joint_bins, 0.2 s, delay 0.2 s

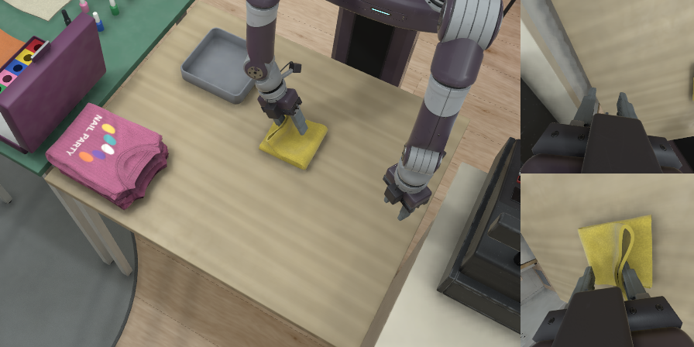R joints -10 37 85 50 86 27 -75, 338 -35 56, 0 46 -89, 1 -89 -46, 50. L joints 14 63 0 99 0 17 -44, 461 293 145, 0 0 -100, -50 -87 0, 41. Torso joints 883. Base. Camera 1090 299 1300, -42 -24 -88, -50 87 0

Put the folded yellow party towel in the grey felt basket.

128 121 122 142 119 118 136 136 128 128 128 128 128 128 128 110 128 128 128 128
